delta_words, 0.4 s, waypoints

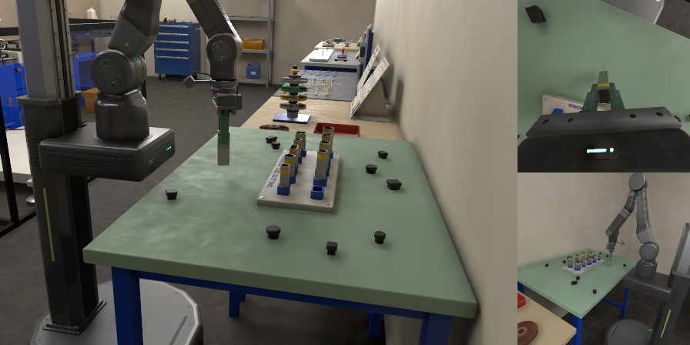R -81 322 1173, 0 100 0, -20 0 98, 20. Base. Camera 431, 1 33 94, 100 -3 0

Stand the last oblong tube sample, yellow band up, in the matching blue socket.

R right 82 up 64 near 55 ccw 24 close 20 B500500500
